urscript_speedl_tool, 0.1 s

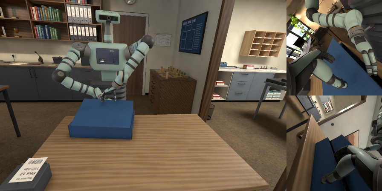R -223 493 974, 34 82 -45, 81 -50 -29, 70, tips 13 -2 105, 18 81 105, 4 80 106. L -223 382 897, 0 100 -2, 100 0 5, 70, tips 13 2 104, 17 -81 105, 4 -80 105. Base. Camera 566, 2 35 94, 100 -5 0

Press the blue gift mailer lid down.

speedl(in_tool([0.000, 0.000, 0.000, 0.00, 0.00, 0.00]), a=5) # right
rq_move(39) # right
set_thumb([0.000, 0.000, 0.000]) # right
set_index([0.000, 0.000, 0.000]) # right
set_middle([0.000, 0.000, 0.000]) # right
speedl(in_tool([0.016, 0.002, 0.033, 0.00, 0.00, 0.00]), a=5) # left
rq_move(32) # left
set_thumb([0.000, 0.000, 0.000]) # left
set_index([0.000, 0.000, 0.000]) # left
set_middle([0.000, 0.000, 0.000]) # left
set_base([0.000, 0.000, 0.00])
